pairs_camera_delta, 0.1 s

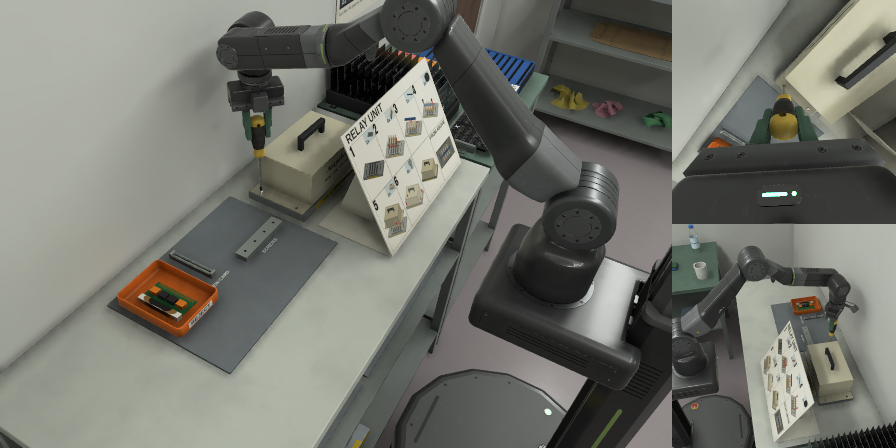R -172 -202 1297, -4 74 67, 95 -19 27, 31. Base. Camera 934, 5 -74 -68

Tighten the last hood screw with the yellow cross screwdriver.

position x=+1 y=+1 z=+2 rotation rx=-1.4 ry=+20.1 rz=+18.4 grip=-10 | base forward=+0 left=+0 turn_left=+0.0
